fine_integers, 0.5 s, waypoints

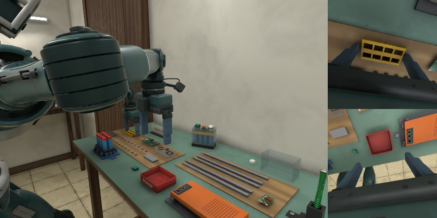R 357 -337 158, 0 0 -100, 0 -100 0, 99. L 527 117 16, -1 0 -100, 0 -100 0, 102. Base. Camera 47 -775 347, 61 77 -21, 78 -62 -3
35733,-33708,15800,-31388,14,-66,9891,52739,11740,1621,-31389,-15,96,10196,0,0,0

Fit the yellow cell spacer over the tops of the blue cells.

35730,-33707,15801,-31389,14,-66,9891,52714,11739,1595,-31388,-11,-41,8431,-11,-10,0
